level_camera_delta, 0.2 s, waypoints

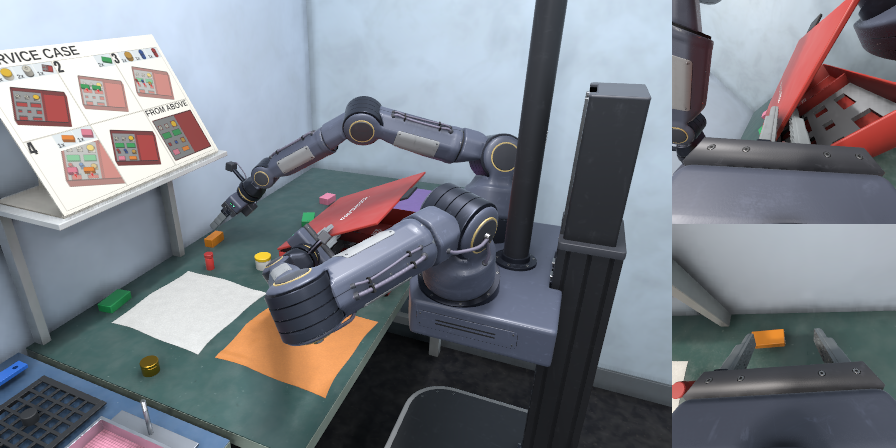R -344 588 1322, -66 71 26, 37 0 93, 85. L -24 522 1071, 43 0 90, 64 71 -31, 16. Base. Camera 657, -1 42 91, 100 3 0

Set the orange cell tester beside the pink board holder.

R486502479501499501500 L500500500500500500499 B500500500
